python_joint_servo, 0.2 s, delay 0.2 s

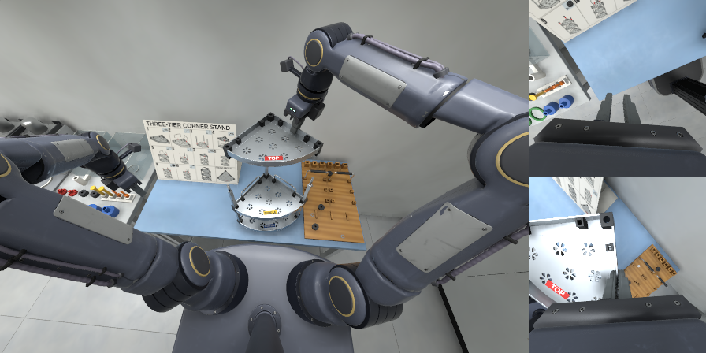R joints -11 24 28 80 -25 81 -11, 462 -53 420, 12 13 -98, 78 -62 2, 3. L joints 30 8 -12 107 -17 53 -64, 309 476 231, 0 0 -100, -50 -86 0, 20. Torso joints 524. Base. Camera 43 7 784, 55 4 -84, 8 -100 0
right.servo_j([-0.189, 0.417, 0.483, 1.403, -0.444, 1.414, -0.200])
right.gripper.move(0.003)
left.servo_j([0.522, 0.132, -0.215, 1.865, -0.289, 0.927, -1.113])
left.gripper.move(0.020)
torso.move(0.524)
base.move(0.000, 0.000, 0.000)

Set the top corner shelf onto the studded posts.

right.servo_j([-0.172, 0.296, 0.511, 1.660, -0.386, 1.289, -0.186])
right.gripper.move(0.000)
left.servo_j([0.521, 0.134, -0.214, 1.864, -0.289, 0.926, -1.111])
